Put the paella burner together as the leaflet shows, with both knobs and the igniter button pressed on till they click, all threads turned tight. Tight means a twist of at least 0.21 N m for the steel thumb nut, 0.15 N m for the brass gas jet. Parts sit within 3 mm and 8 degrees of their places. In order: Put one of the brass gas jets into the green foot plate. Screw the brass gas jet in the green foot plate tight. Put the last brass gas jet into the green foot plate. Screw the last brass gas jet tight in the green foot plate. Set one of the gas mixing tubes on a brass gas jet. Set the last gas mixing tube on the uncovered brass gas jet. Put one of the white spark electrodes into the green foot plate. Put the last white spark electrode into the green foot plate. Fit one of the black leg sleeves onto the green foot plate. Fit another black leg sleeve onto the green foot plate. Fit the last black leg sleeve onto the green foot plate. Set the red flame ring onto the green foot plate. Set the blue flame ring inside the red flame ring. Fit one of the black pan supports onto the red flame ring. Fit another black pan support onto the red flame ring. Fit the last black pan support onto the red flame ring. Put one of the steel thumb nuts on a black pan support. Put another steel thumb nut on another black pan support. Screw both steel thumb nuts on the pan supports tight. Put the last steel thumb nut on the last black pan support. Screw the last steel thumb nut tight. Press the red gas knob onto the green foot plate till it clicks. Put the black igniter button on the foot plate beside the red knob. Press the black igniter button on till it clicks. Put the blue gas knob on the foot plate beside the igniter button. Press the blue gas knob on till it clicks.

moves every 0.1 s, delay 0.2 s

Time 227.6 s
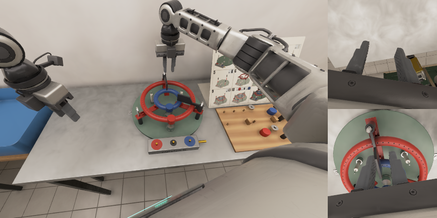C552 R510584373500600500598500519024e567541326 L426581306500600501594500467045e383539249 E478552

R557504481500481500500
R558503481500481500500
R559504481499481500500
R558505482499482500500
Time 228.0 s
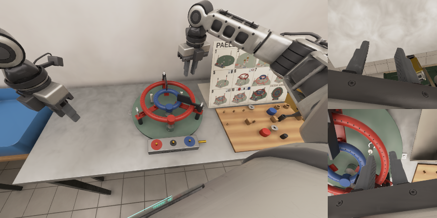C552 R535585365500600501589500546024e591542316 L426581306500600501594500467045e383539249 E478552

R558506482500482499500
R557506481500481499500
R557506481499481500500
R558507482499481500500
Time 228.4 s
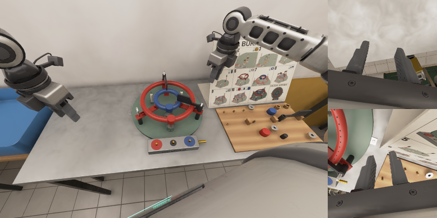C552 R564588355500600500570500571024e609537300 L426581306500600501594500467045e383539249 E478552

R558508482500481500500
R558507482500481500500
R558507481500481500500e514481465
R557507481500481500500
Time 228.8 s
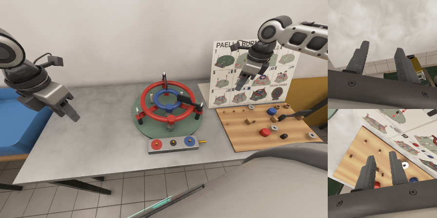C552 R586591348500600500550500586024e619527282 L426581306500600501594500467045e383539249 E478552

R557507482500481500500
R558508482500481499500
R558508482500481499500
R558508481500481500500
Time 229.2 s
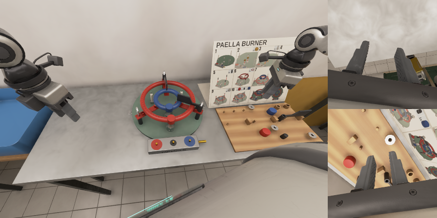C552 R615594339500600500520500598024e623520270 L426581306500600501594500467045e383539249 E478552

R555510482500482500500
R545516486500485499500
R532521490500489499500
R516523495500494500500
